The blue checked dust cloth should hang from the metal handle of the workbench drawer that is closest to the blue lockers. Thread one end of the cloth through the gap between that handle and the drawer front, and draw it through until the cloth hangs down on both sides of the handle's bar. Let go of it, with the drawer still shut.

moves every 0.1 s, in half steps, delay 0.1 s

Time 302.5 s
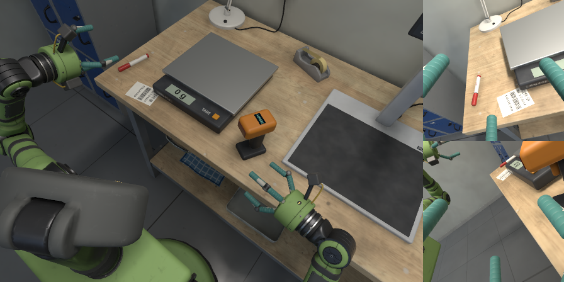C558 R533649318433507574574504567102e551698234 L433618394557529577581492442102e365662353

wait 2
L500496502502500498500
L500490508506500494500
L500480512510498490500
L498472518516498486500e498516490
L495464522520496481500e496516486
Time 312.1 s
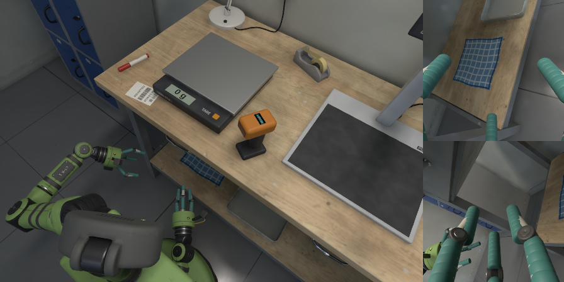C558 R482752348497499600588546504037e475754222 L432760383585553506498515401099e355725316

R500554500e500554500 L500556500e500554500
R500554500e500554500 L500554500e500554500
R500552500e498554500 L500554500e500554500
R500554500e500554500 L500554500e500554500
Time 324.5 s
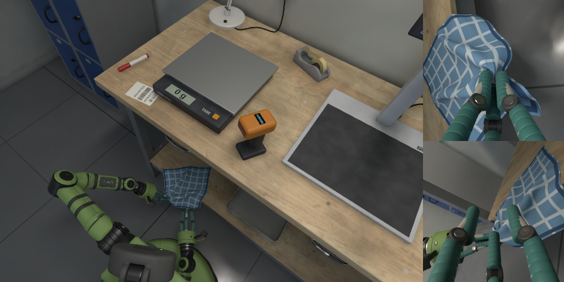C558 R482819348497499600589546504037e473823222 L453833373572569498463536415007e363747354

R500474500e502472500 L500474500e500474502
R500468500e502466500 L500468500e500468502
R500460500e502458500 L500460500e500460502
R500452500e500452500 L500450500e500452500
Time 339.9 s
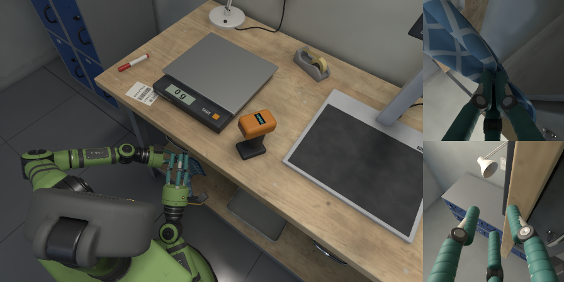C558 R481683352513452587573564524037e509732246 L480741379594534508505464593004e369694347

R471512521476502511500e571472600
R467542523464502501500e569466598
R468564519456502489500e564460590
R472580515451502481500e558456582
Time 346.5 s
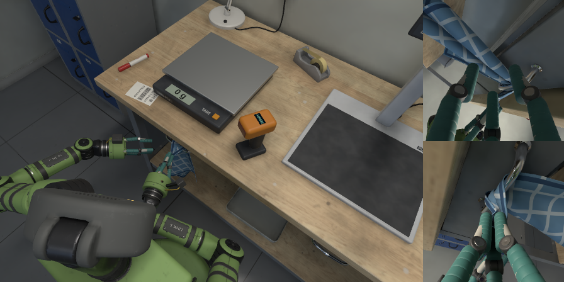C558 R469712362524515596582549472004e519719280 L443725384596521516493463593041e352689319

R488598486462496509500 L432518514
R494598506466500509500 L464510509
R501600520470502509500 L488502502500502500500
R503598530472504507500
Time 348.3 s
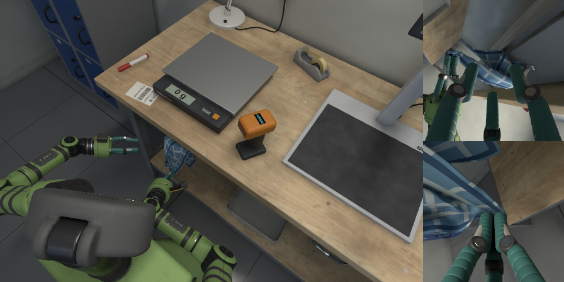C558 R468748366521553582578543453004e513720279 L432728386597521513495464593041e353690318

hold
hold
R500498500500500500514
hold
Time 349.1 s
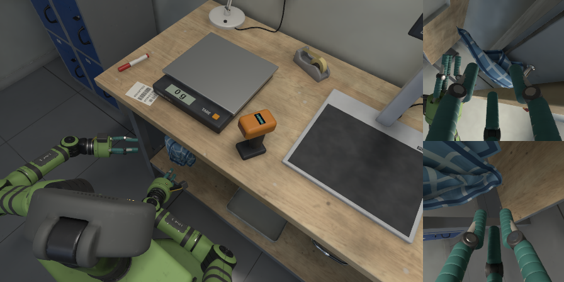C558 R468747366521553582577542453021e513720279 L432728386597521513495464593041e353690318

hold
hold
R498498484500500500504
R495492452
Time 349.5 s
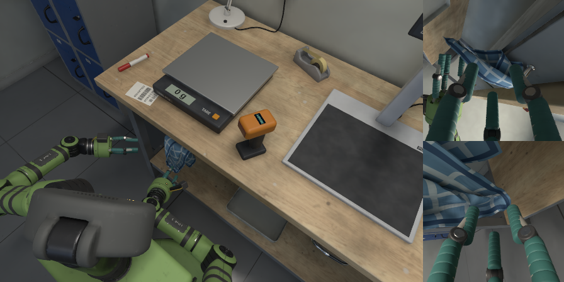C558 R468747366521553582577542453040e513720279 L432728386597521513495464593041e353690318

R492488422500500500505
R491484406
R494486418
R497492450
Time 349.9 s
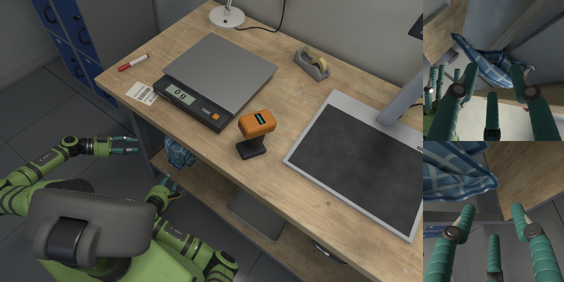C558 R466745352520553582578542453047e515724272 L432728386597521513495464593041e353690318

hold
hold
hold
hold
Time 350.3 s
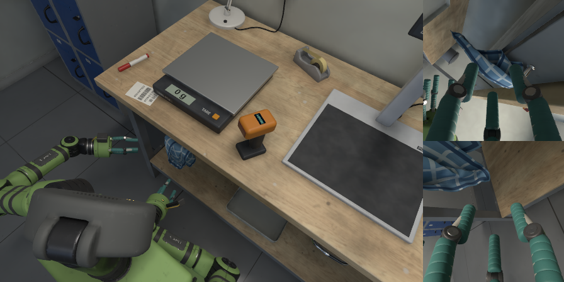C558 R466745349521553582577542453047e516724271 L432728386597521513495464593041e353690318

hold
hold
hold
hold
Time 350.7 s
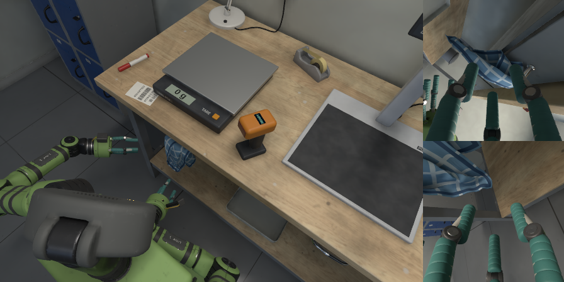C558 R466745349521553582577542453047e516724271 L432728386597521513495464593041e353690318

hold
hold
hold
hold
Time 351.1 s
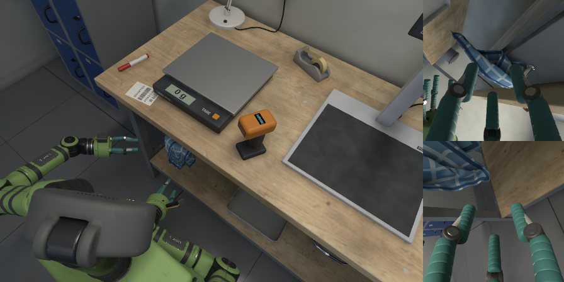C558 R466745349521553582577542453047e516724271 L432728386597521513495464593041e353690318

hold
hold
hold
hold
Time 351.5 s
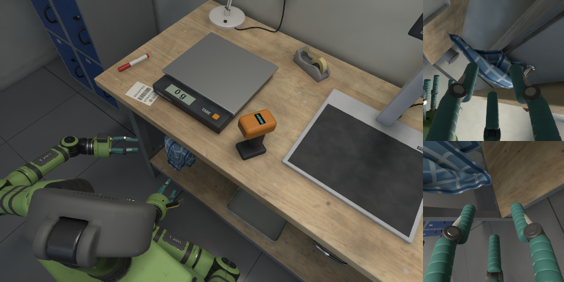C558 R466745349521553582577542453047e516724271 L432728386597521513495464593041e353690318

hold
hold
hold
hold
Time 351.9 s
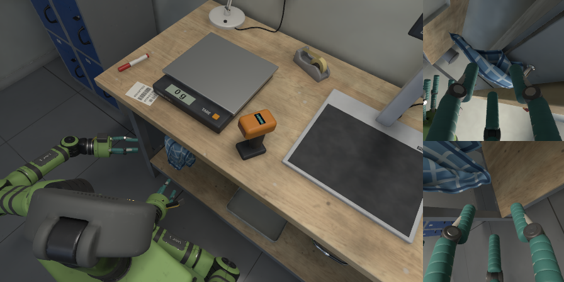C558 R466745349521553582577542453047e516724271 L432728386597521513495464593041e353690318

done
